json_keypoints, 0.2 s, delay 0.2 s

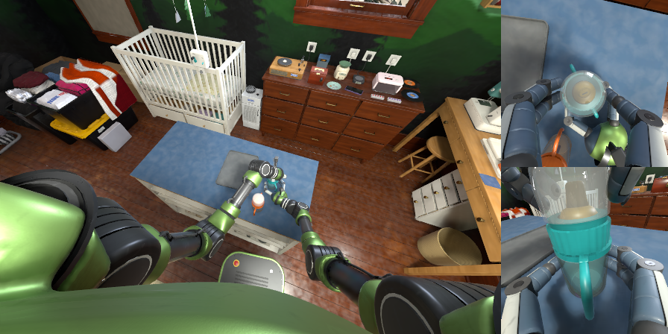R 588 -24 50, 88 44 -18, 45 -89 0, 57, tips 0 -38 145, 12 35 146, -12 37 146. L 587 -23 134, 46 -1 -89, -5 -100 -2, 56, tips 0 36 144, 12 -37 146, -12 -38 147. Base. Camera 102 13 944, 53 10 -84, 19 -98 0
{"right": {"points": [482.3, -77.5, 71.2, 570.4, 10.1, 49.8, 605.1, -58.9, 49.7], "thumb": [0.0, -38.2, 144.8], "index": [11.5, 35.4, 146.3], "middle": [-11.5, 36.9, 146.4]}, "left": {"points": [532.3, -22.4, 240.9, 585.6, -61.4, 133.7, 589.1, 14.6, 134.9], "thumb": [0.0, 35.9, 144.5], "index": [11.5, -36.9, 146.5], "middle": [-11.5, -37.7, 146.6]}, "base": [0.0, 0.0, 0.000]}

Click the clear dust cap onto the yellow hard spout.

{"right": {"points": [482.3, -77.4, 71.2, 573.7, 3.7, 49.9, 601.8, -52.3, 49.8], "thumb": [0.0, -7.7, 136.1], "index": [11.5, 10.5, 139.4], "middle": [-11.5, 11.2, 140.8]}, "left": {"points": [531.4, -22.8, 229.4, 585.0, -54.2, 122.3, 587.9, 6.7, 123.2], "thumb": [0.0, 9.2, 136.9], "index": [11.5, -13.9, 141.4], "middle": [-11.5, -13.4, 141.3]}}
